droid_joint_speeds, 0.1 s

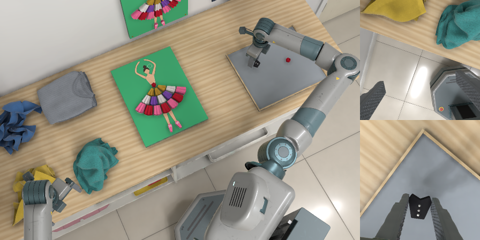R joints 101 99 -104 106 -92 87 6, 378 -656 865, 0 0 -100, 3 -100 0, 40. L joints 122 52 -104 102 -68 98 -130, 560 322 1105, 0 0 -100, 0 -100 0, 128. Torso joints 641. Base. Camera 118 228 2479, 21 -27 -94, -81 -59 -1

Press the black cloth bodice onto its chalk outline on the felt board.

[-0.09, -0.50, 0.05, 0.03, 0.09, -0.07, 0.75, 0.73, 0.00, 0.00, 0.00, 0.00, 0.00, 0.00, 0.00, 0.00, 0.000, 0.000, 0.000, 0.00]
